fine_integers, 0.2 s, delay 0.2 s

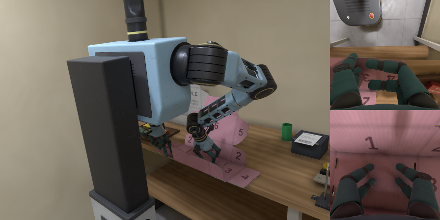R 378 3 829, 46 6 -88, 1 -100 -6, 45, tips 19 -31 131, 19 31 131, -19 32 131, -19 -31 131. L 308 249 827, 8 -1 -100, 7 100 -1, 26, tips 19 -24 104, 19 -66 131, -19 -65 131, -19 -22 94. Base. Camera -489 -631 1410, 66 68 -31, 69 -72 -10
37776,318,82863,-29937,27,-7363,4536,1861,-3088,13139,1857,3068,13124,-1857,3167,13144,-1857,-3072,13104,30819,24919,82726,1007,30585,-139,2563,1865,-2428,10378,1857,-6611,13082,-1857,-6537,13148,-1857,-2163,9393,0,0,0

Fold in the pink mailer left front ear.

38141,142,81639,-29602,186,-7403,4571,1861,-3064,13147,1857,3149,13155,-1857,3756,13386,-1857,-3110,13109,36465,19963,82935,998,30899,-64,2532,1867,-2439,10361,1857,-6639,13072,-1857,-6918,12976,-1857,-2166,8608,11,-8,-2
